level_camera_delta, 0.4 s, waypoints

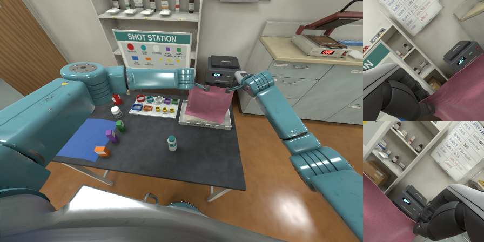R 267 378 523, 6 92 38, 12 -39 91, 0, tips 14 42 125, 21 51 126, 4 49 125. L 49 379 552, 5 92 38, -12 39 -91, 0, tips 15 -39 125, 22 -50 126, 4 -46 125. Base. Camera 609, 0 78 63, 100 0 0

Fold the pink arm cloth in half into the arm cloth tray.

R488478475499500500500t501511497i499491497m501497498 L488477475499500500501t501486496i499510497m500503498 B500500500
